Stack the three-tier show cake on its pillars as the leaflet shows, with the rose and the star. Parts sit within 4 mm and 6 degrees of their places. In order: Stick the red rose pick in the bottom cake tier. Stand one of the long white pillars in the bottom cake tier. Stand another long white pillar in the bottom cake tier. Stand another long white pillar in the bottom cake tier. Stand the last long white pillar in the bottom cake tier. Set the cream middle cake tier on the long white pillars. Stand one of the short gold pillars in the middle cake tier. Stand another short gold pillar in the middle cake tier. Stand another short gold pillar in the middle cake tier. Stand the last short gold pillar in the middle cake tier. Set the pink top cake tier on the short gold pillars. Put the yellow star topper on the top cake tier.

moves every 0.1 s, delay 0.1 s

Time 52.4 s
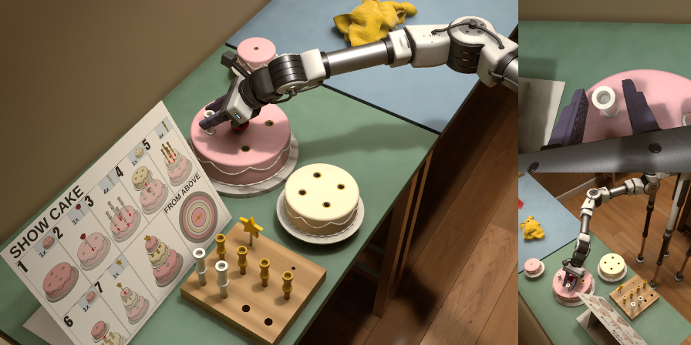C548 R472762529427566517523501597038e604720534

R503478497
R503484492500499500500
R504489479500498500500e503489501
R506492465500497500500
R508494452500495500500
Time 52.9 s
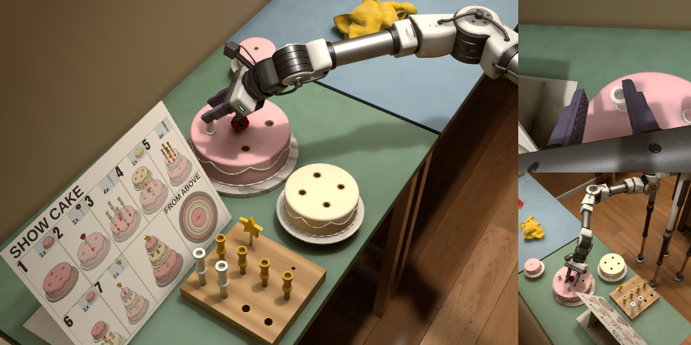C548 R474754521426566515520501598038e606714535

R508495443500494500500
R508496438500494500500
R509497437500494500504
R510498438500494500500
R510499438500494499500e486493488
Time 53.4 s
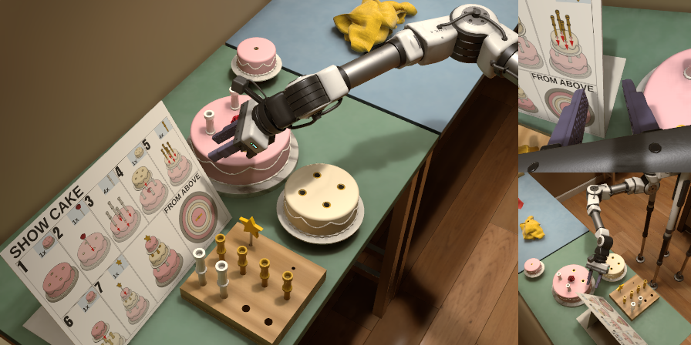C548 R479752492425565508511500599038e603713533

R509500438500493499500
R509501437500493500500
R510502437500493500500
R510503438500493500500
R510504439500493500500e480501479
